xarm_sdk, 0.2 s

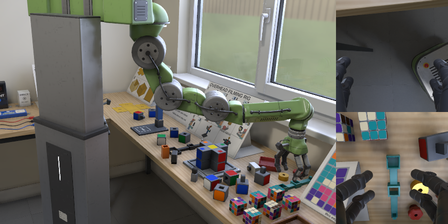R 386 -650 73, 0 0 -100, 44 90 0, 60, tips 18 -38 147, 18 38 146, -18 37 146, -18 -38 146. L 314 305 44, 29 -7 -96, -49 -87 -8, 126, tips 18 74 147, 18 -74 147, -18 -74 147, -18 74 147. Base. Camera -837 -938 680, 78 55 -31, 59 -81 3
right.set_servo_cartesian([385.6, -649.9, 73.3, 179.8, -0.2, 153.9])
right.set_gripper_position(401)
right.move_thumb(18.2, -37.6, 146.6)
right.move_index(18.4, 37.9, 146.3)
right.move_middle(-18.4, 37.3, 146.1)
right.move_ring(-18.4, -37.8, 146.1)
left.set_servo_cartesian([314.3, 305.3, 44.1, -175.1, -16.5, -31.1])
left.set_gripper_position(850)
left.move_thumb(18.4, 74.0, 146.6)
left.move_index(18.4, -74.1, 146.5)
left.move_middle(-18.4, -74.1, 146.5)
left.move_ring(-18.4, 74.1, 146.5)
base.move(0.0, 0.0, 0.0)

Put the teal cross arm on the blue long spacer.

right.set_servo_cartesian([384.9, -648.7, 59.6, 179.8, -0.3, 153.9])
right.set_gripper_position(339)
right.move_thumb(18.2, -32.6, 146.6)
right.move_index(18.4, 32.9, 146.3)
right.move_middle(-18.4, 32.3, 146.1)
right.move_ring(-18.4, -32.9, 146.1)
base.move(-0.1, 0.1, 0.0)
